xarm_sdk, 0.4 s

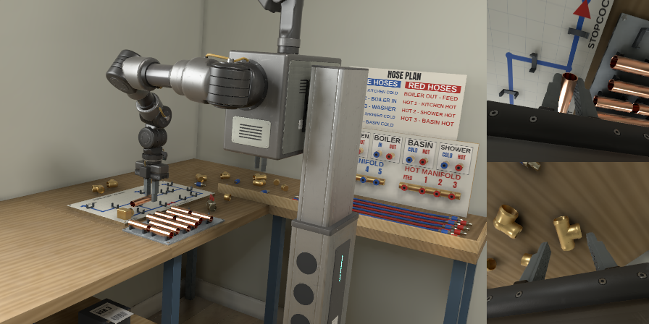R 493 -662 50, 0 0 -100, 83 -56 0, 56. L 507 41 45, 0 0 -100, -100 -2 0, 20. Base. Camera -640 1303 542, 52 -83 -20, -84 -54 7
right.set_servo_cartesian([492.7, -661.6, 49.5, -179.9, -0.2, 55.9])
right.set_gripper_position(436)
left.set_servo_cartesian([507.2, 41.2, 45.3, 179.8, 0.1, -88.7])
left.set_gripper_position(158)
base.move(0.0, 0.0, 0.0)

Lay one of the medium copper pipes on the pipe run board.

right.set_servo_cartesian([492.7, -661.8, 49.3, -179.9, -0.2, 55.9])
left.set_servo_cartesian([506.8, 41.3, 21.0, 179.8, 0.1, -88.6])
left.set_gripper_position(4)
